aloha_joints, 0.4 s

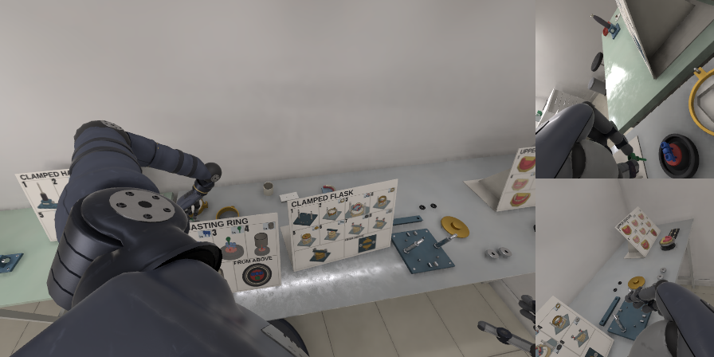R joints -18 23 23 141 48 -64 58, 430 -254 361, 41 73 -55, 86 -51 -2, 96, tips 15 -12 123, 21 106 124, 4 106 125, -13 107 122, -28 104 102. L joints 45 80 -94 90 -99 88 -24, 197 538 109, -25 -22 -94, 83 -55 -10, 0, tips 15 -36 124, 16 -57 126, 6 -44 67, -10 -41 59, -22 -40 54. Torso joints 927. Base. Head 41 49. Camera 108 52 786, 50 43 -75, 66 -75 0
[0.777, 1.393, -1.635, 1.576, -1.731, 1.531, -0.425, 0.00, 0.015, -0.036, 0.124, 0.016, -0.057, 0.126, 0.006, -0.044, 0.067, -0.010, -0.041, 0.059, -0.022, -0.040, 0.054, -0.309, 0.407, 0.404, 2.456, 0.833, -1.123, 1.021, 1.00, 0.015, -0.012, 0.123, 0.021, 0.106, 0.124, 0.004, 0.106, 0.125, -0.013, 0.107, 0.122, -0.028, 0.104, 0.102, 0.927, 0.000, 0.000, 0.000, 0.720, 0.852]

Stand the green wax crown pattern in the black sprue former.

[0.745, 1.378, -1.663, 1.590, -1.834, 1.486, -0.468, 0.00, 0.016, -0.040, 0.123, 0.016, -0.054, 0.124, 0.006, -0.044, 0.067, -0.010, -0.041, 0.059, -0.022, -0.040, 0.054, -0.309, 0.407, 0.404, 2.456, 0.832, -1.123, 1.021, 1.00, 0.015, -0.012, 0.123, 0.021, 0.106, 0.124, 0.004, 0.106, 0.125, -0.013, 0.107, 0.122, -0.028, 0.104, 0.102, 0.928, 0.000, 0.000, 0.000, 0.718, 0.851]
